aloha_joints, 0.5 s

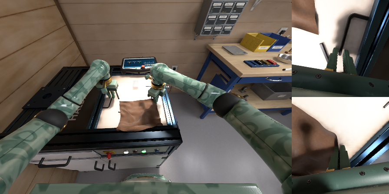R joints 71 14 -70 78 103 -119 45, 518 -60 921, 0 0 -100, 80 -60 0, 2. L joints 57 22 -40 74 94 -134 -103, 561 223 915, 0 1 -100, 2 100 1, 14. Torso joints 355. Base. Head 0 49. Camera 139 0 1388, 66 0 -75, 0 -100 0
[0.997, 0.386, -0.695, 1.297, 1.645, -2.340, -1.790, 0.13, 1.234, 0.245, -1.227, 1.358, 1.799, -2.073, 0.787, 0.02, 0.355, 0.000, 0.000, 0.000, 0.000, 0.850]

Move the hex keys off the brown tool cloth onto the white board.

[1.018, 0.441, -0.762, 1.420, 1.792, -2.408, -1.403, 0.13, 1.234, 0.245, -1.227, 1.358, 1.799, -2.073, 0.786, 0.04, 0.355, 0.000, 0.000, 0.000, 0.002, 0.851]
